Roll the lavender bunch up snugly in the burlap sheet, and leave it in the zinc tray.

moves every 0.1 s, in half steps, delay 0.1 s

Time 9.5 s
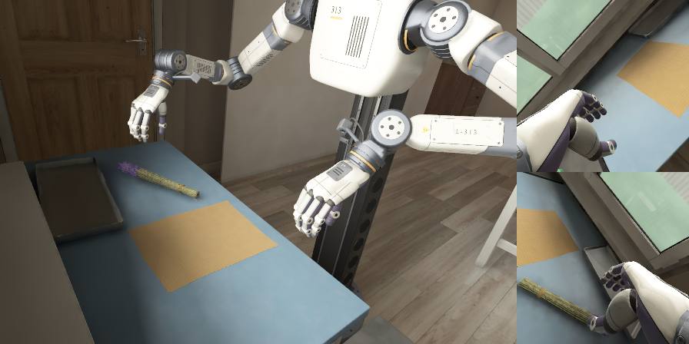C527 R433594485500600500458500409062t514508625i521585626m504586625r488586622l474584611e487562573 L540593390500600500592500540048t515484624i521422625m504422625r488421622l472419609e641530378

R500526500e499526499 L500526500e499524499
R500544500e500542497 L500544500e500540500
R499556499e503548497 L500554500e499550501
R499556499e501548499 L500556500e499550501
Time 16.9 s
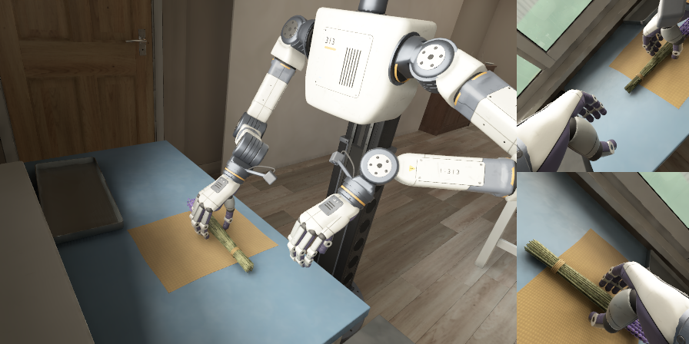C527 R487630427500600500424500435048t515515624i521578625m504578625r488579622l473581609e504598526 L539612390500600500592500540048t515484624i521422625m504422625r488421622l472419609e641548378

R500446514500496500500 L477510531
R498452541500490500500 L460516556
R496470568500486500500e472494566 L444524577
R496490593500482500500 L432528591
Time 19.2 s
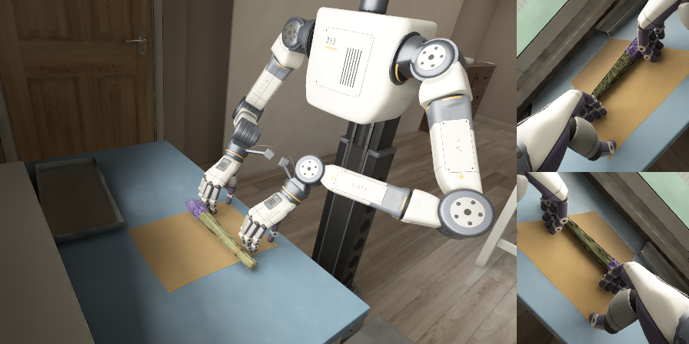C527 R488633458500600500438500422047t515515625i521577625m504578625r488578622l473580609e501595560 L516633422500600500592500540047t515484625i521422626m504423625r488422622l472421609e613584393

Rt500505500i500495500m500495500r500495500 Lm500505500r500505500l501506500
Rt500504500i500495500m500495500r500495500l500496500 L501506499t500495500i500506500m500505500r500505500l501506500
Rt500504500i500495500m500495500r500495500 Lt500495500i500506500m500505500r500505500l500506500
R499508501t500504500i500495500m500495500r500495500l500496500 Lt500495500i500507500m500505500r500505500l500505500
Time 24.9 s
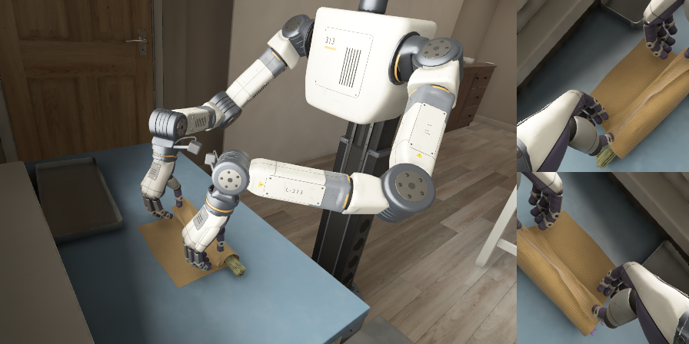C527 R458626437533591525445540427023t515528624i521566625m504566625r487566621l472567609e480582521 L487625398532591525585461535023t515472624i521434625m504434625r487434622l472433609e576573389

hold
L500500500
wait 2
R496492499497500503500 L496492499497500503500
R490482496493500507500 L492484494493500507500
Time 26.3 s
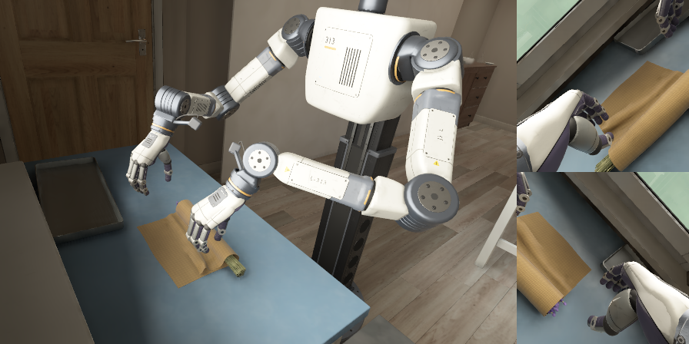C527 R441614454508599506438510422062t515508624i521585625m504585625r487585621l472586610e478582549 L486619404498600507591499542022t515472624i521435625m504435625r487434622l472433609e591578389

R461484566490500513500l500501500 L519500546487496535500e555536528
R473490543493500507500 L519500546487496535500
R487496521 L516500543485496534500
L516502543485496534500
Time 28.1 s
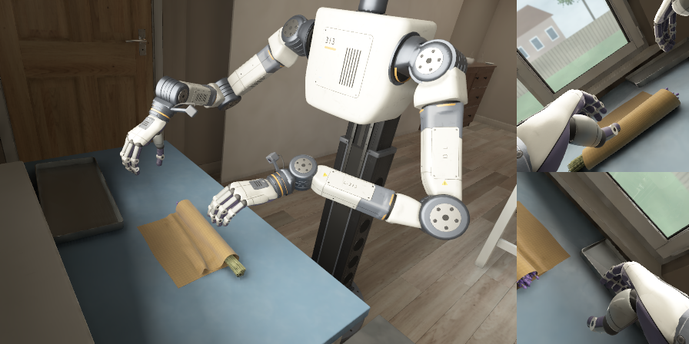C527 R434611466501600500438501422062t515508624i521585625m504585625r487586621l472588609e479579560 L492618421451586486576550542034t554450617i523396623m504408630r486415625l470425609e612593406

Lt495454463l491461478
Lt491475479i501491492l496476483
Lt493491492i501493493m501494493r499491491l499489490
Lt494497500l500496496
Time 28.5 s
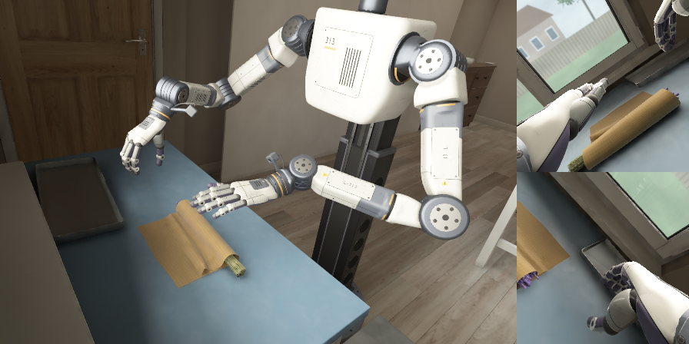C527 R434611466501600500438501422062t515508624i521585625m504585625r487586621l472588609e479579560 L492618421451586486576550542029t561398574i526360601m504349604r483360602l460380588e611593406

L499512499
L497534497500502500500e501500501
L493564496500504500500e503502506
L489590491500508500500e500508514
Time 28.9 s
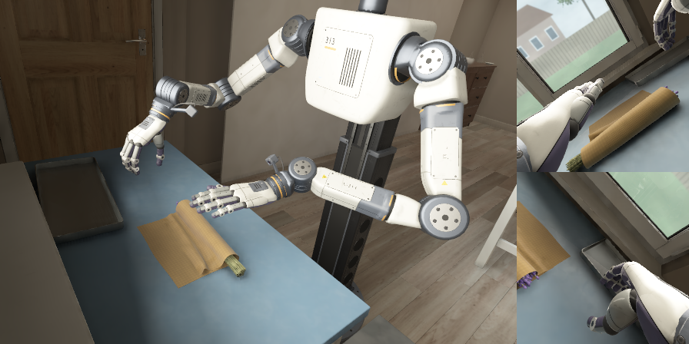C527 R434611466501600500438501422062t515508624i521585625m504585625r487586621l472588609e479579560 L492622421451586486576550541030t556396574i527356597m505347602r482355597l460378585e612593406

L487600493501508501500e498514524
L492592494501506501500e495516527
L497566500
L503540503500502500500
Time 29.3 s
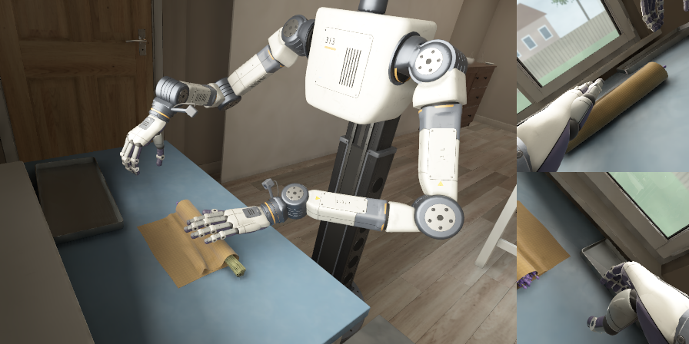C527 R434611466501600500438501422062t515508624i521585625m504585625r487586621l472588609e479579560 L490640420450586489578551538030t556396575i527356597m505347601r482355597l460378585e611596411

L515518510
L531508520
L549506533499502499500
L562504540499504499500e554496509
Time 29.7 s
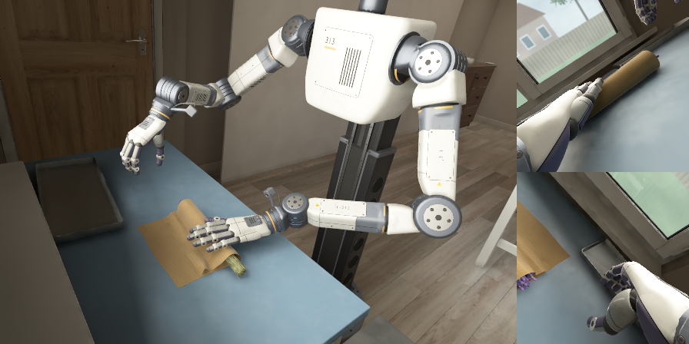C527 R434611466501600500438501422062t515508624i521585625m504585625r487586621l472588609e479579560 L493644423449585489578551537029t556396573i527356597m505347601r482355597l460377585e616597414

L572500545500504500500e561492508
L576502546501504499500e563490511
L569504542e558490511
L556504532501502499500l500503504
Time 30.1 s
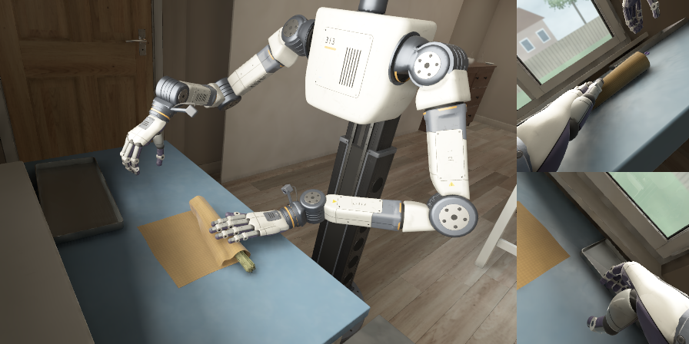C527 R434611466501600500438501422062t515508624i521585625m504585625r487586621l472588609e479579560 L507644431449585490579551534030t556396574i527356596m505347601r482355597l460375582e628595416

L536504520i499502502
Lr500501501l500503504
Li499502502r500502503
L501504499m499500501r500503503
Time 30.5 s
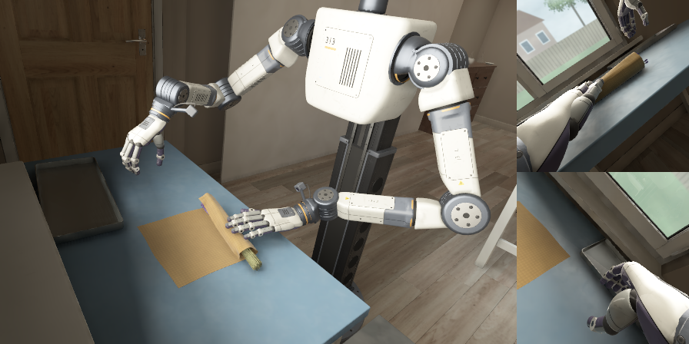C527 R434611466501600500438501422062t515508624i521585625m504585625r487586621l472588609e479579560 L513644435449585490579551533030t556396574i527356596m505346601r482353595l460377586e631594417

Li500502502r500503504l499501501
Lr500504504l499501500
Li500502502m500501501
Li499502503r500504504
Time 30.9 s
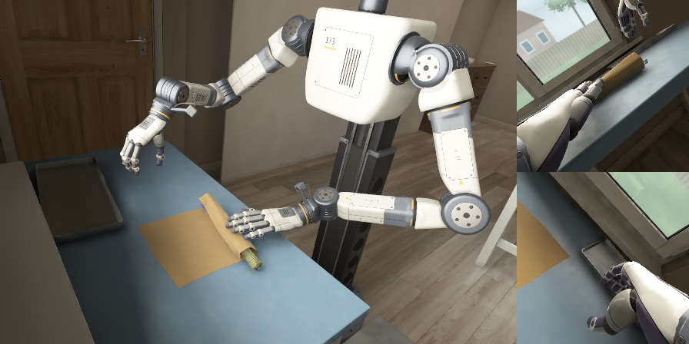C527 R434611466501600500438501422062t515508624i521585625m504585625r487586621l472588609e479579560 L513644435448585490579552533030t556396574i527356596m504346601r482354596l460378586e632594417

Lr500504504l500500499
Lm500501501l500499499
Lr500505505
Li500503502
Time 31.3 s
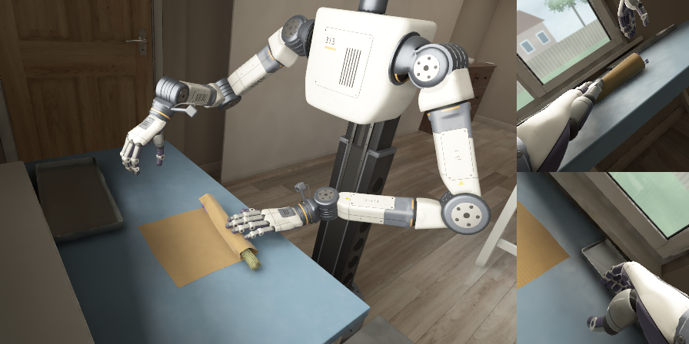C527 R434611466501600500438501422062t515508624i521585625m504585625r487586621l472588609e479579560 L513643435448585490579552533030t556396574i527356597m504346602r482354596l460378585e632594417

hold
Lr500505505
Lr500505506
L500506500503500497500i499502503
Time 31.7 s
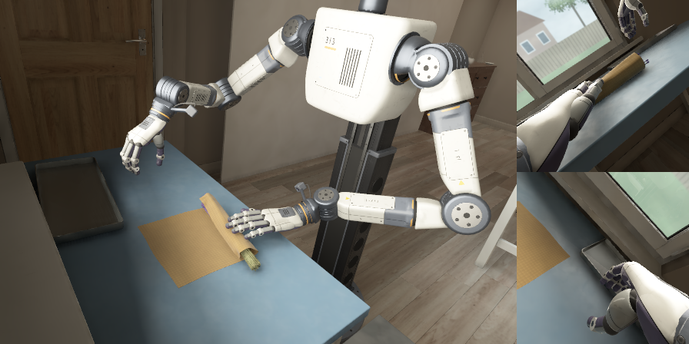C527 R434611466501600500438501422062t515508624i521585625m504585625r487586621l472588609e479579560 L513643435448585490579552533029t556396574i527357597m504347602r482355596l460378585e632594417

hold
hold
Lr500505506
Li500502502
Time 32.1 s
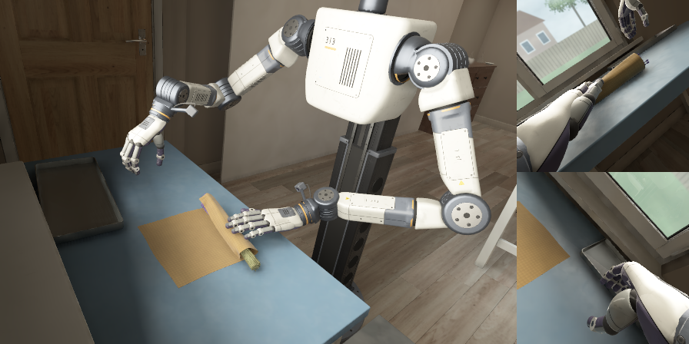C527 R434611466501600500438501422062t515508624i521585625m504585625r487586621l472588609e479579560 L513643435448585490579552533030t556396574i526357597m504347602r482354597l460378585e632594417

L490506493
L475506486r500506506
L452506474
L437506464501498496500
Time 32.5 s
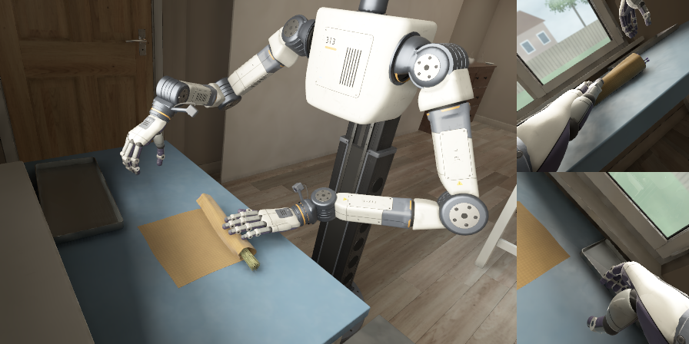C527 R434611466501600500438501422062t515508624i521585625m504585625r487586621l472588609e479579560 L508643432448585490578552534029t556396574i527357597m504347602r482357599l460376584e628595416

L426506455503496497500l501501502e432508479
L419506451503496497500i500501502r501501502l501502503e425504478
L413500445501496499500i500499500r501500500l501502503e421502476
L412498441501496499500i500499499r501498499e420498480
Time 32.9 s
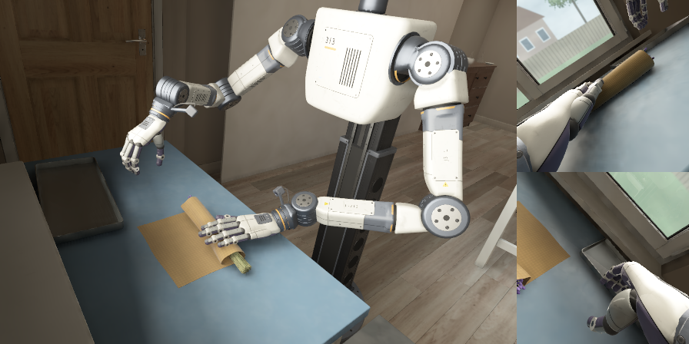C527 R434611466501600500438501422062t515508624i521585625m504585625r487586621l472588609e479579560 L493644423449585489578551536029t556396574i526358598m504347602r483359602l460377585e614597413

L413496437501496499500r500497497l500502502e420494480
L415498432501496499500i500499499r500497496l500501500e420490483
L415496430499494499500r500500499l500499499e420488483
L419498431499494499500t500501502r500501500e420486486
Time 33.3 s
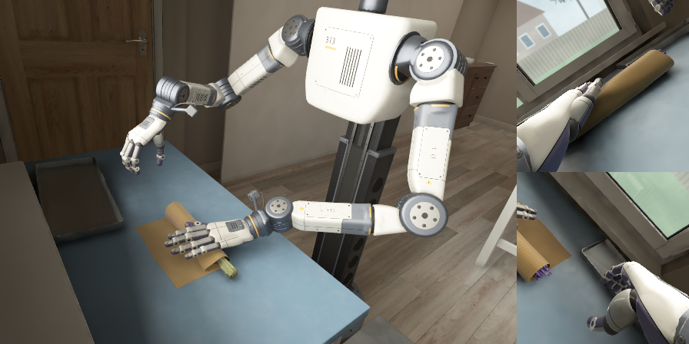C527 R434611466501600500438501422062t515508624i521585625m504585625r487586621l472588609e479579560 L474642408449585488577551539029t555395574i527356597m504347602r483359602l460377585e599595409

L432500441r499497496
L451502455499496499500t500501502
L472506477t501501501
L490504490t500501501
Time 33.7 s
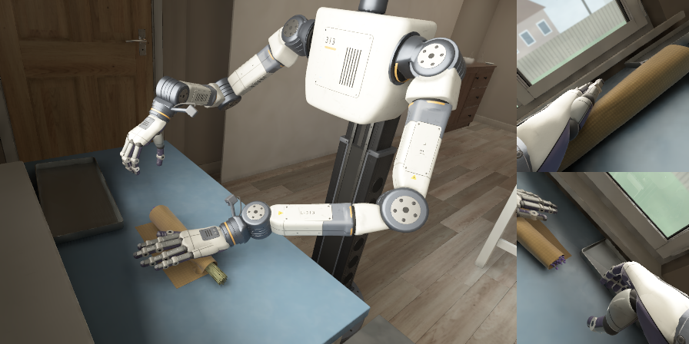C527 R434611466501600500438501422062t515508624i521585625m504585625r487586621l472588609e479579560 L465641401450586487576550541030t556397575i527356597m504347602r482358602l461377585e588592407

L499506499
Lt501500499r500497496
hold
L501500504
L504488507
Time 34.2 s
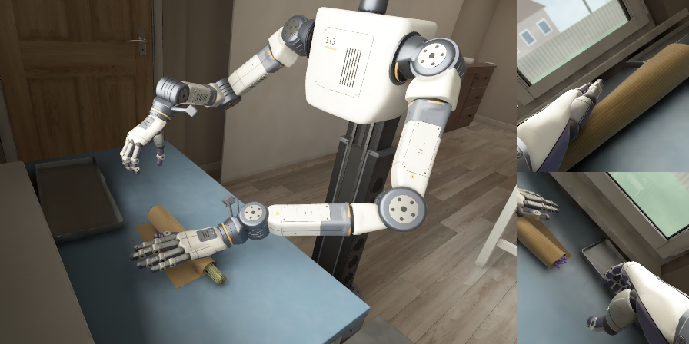C527 R434611466501600500438501422062t515508624i521585625m504585625r487586621l472588609e479579560 L465641400450586487576550541030t556396575i527356597m504347602r483358602l461377585e588592407

L518480519
L540480542
L566488565500498500500e562516509
L581496580t500499500e570520521
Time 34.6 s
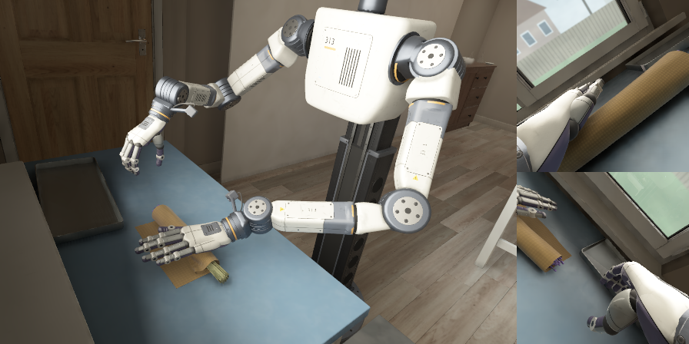C527 R434611466501600500438501422062t515508624i521585625m504585625r487586621l472588609e479579560 L470638406450586487576550541030t556397575i527356597m504347602r483358602l461377585e595594408

L578506577500498500500e569520528
L566518567e558518533
L545524546t501500500e539514529
L522528523t501500500e517508520
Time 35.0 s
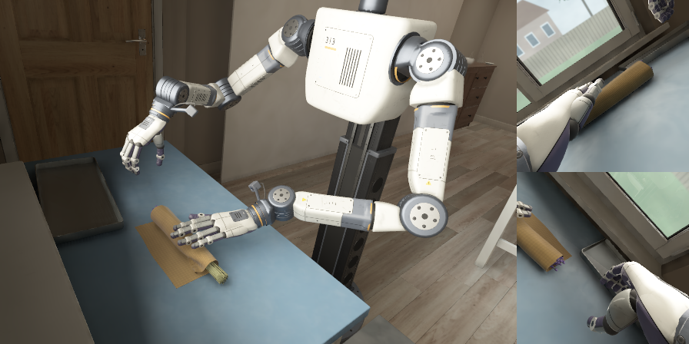C527 R434611466501600500438501422062t515508624i521585625m504585625r487586621l472588609e479579560 L485640420450586486576551542030t556396574i527356597m504347602r483358602l461377585e607597413

L499524499500498500500e496504510
L478516480t501500500r500498497
L459510464501498499500t499500500r500501500
L444510448503496497500r499500499l499501501
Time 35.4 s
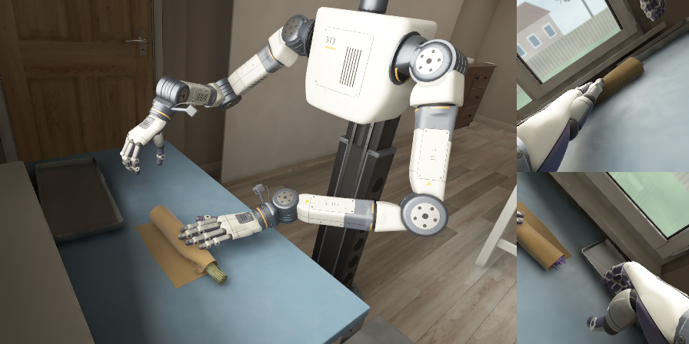C527 R434611466501600500438501422062t515508624i521585625m504585625r487586621l472588609e479579560 L483642418450585484575552542031t558397574i527356597m504347602r483355597l461376584e604598414

L434510438t499500500r499500499
L430508428503496497500t499499500r499500498e431484481
L426504421503496497500t498499500r500500498l499502501e425478478
L425500417503494500500t499500500r500500497e422476481
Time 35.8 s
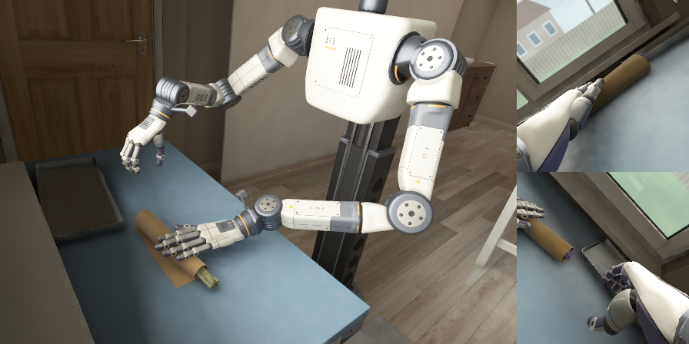C527 R434611466501600500438501422062t515508624i521585625m504585625r487586621l472588609e479579560 L471643407451585483574551544030t556396574i526356597m504347602r482356599l460377585e591595411

L426498416503494500500t499500501r500500497l500500499e422472486
L429498413501494499500r500499498l501499499e421470490
L437498419r500500501l501499500e425468495
L450502431499496499500t498501503e436472498
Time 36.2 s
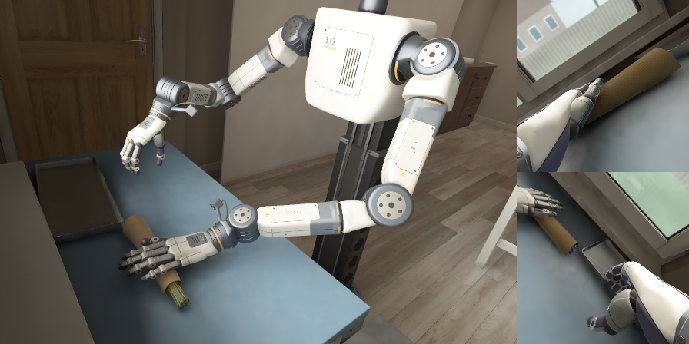C527 R434611466501600500438501422062t515508624i521585625m504585625r487586621l472588609e479579560 L457642391451586483572551547029t557396573i526356597m504347602r482355596l460377585e576589409

L468502456t499501502r500500501
Lt498500502
L497504491
hold
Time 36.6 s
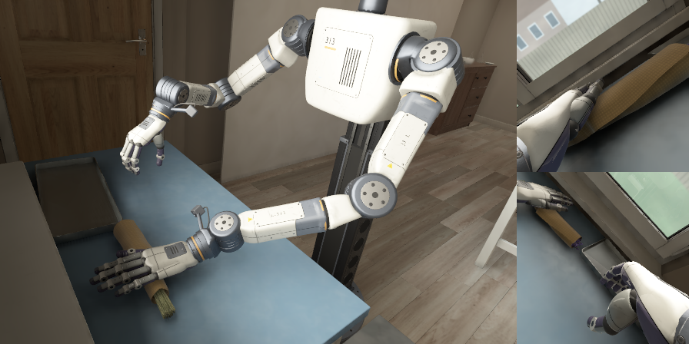C527 R434611466501600500438501422062t515508624i521585625m504585625r487586621l472588609e479579560 L451642384451586482572551548030t556397575i526356597m504347602r482355598l460377585e570587409

Lt500500501
L503504497t499500500
R503502486499500501500 L503496497t500500499
R506502469499502501500 L507486496t496499500
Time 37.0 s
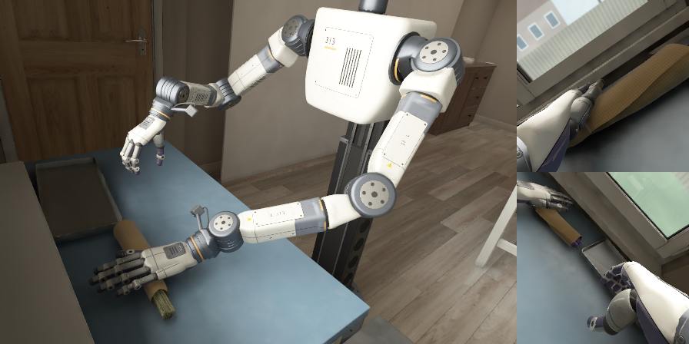C527 R434611466500600500438500422062t515508624i521585625m504585625r487586621l472588609e479579560 L451642383452586482572550548031t557397575i526356597m504347602r482355598l460377585e570587409

R515502441499504501500 L523470489t499499500
R522502420499506504500 L543458481500502500500t499499500
R531504400497508506500 L570458468500506500500t499499499
R533502393496510504500 L590462460500508500500t501500499
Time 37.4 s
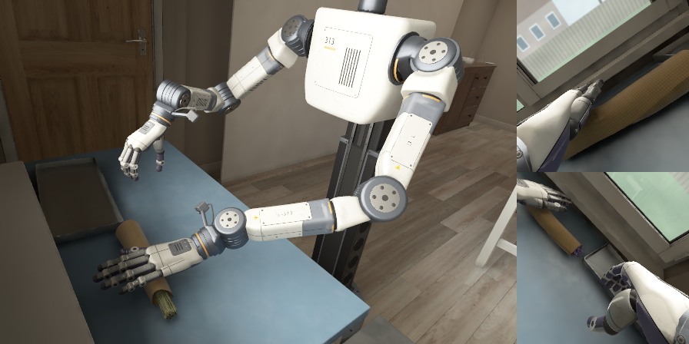C527 R437612454499600499436498423062t515508624i521585625m504585625r487586621l472588609e480583547 L457636381452586482572551547030t555396575i526356597m504347602r482355598l460377585e580585401

R531502389496510504500 L604466452500508500500e610470429
R531502389496508504500 L605466453501508501500t501500500e610460432
R531504389496508504500 L607466452501510501500e607454441
R531504389496510504500 L608468453501510499500
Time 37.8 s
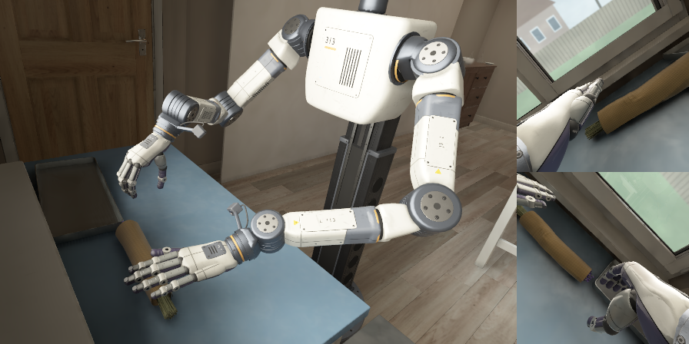C527 R443612432496600496431495428062t515508624i521585625m504585625r487586621l472588609e483586527 L477629372450585485574551543030t556396574i526356597m504347602r482355598l460377585e602579388

R531504389496510504500 L604468452501508499500t501501500
R533504390496508504500 L594470456500508500500t501500500
R531504389496508504500e525476403 L575476466t499500500
R530502393497510506500 L551484478500504500500t499500500
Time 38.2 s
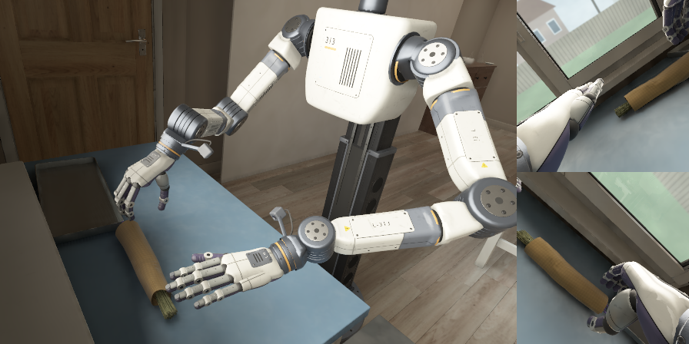C527 R449613410494600494427491432062t515508624i521585625m504585625r487586621l472588609e488583507 L497622363450586487577551539030t557396574i526356597m504347602r482355598l460377585e620569381

R530502396496510504500e522458408 L526492489
R528504403496508504500e511446417
R521504424496506504500e498446438
R513502448e495456455 L500502500
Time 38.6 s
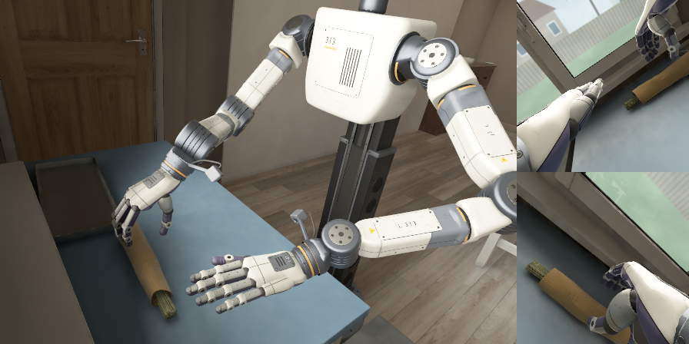C527 R454614389490599493423488437062t515508624i521585625m504585625r487586621l472588609e490573490 L501621361450586488577551538030t555396574i526356597m504347602r482355598l460377585e623567381

R506500475e497476477 L500500500
hold
hold
hold
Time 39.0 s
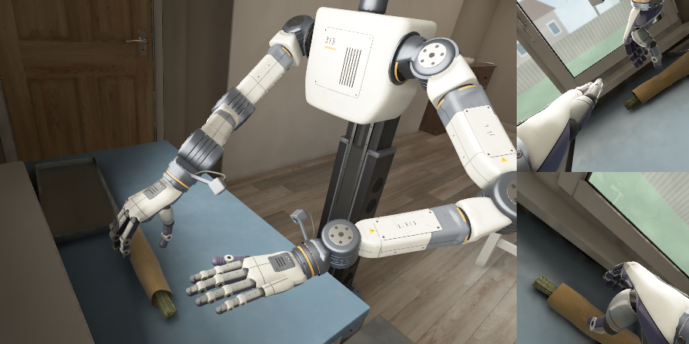C527 R455614384489599492423487438062t515508624i521585625m504585625r487586621l472588609e490570487 L501621361450586488577551538030t555396574i526356597m504347602r482355598l460377585e623567381

hold
R503512500500502500500t500503500i500499500m500499500r500498500l500498500
R507526499t500509500i500496500m500498500e500498497
R510548499500502500500t500504500i500498500m500499500e499496496
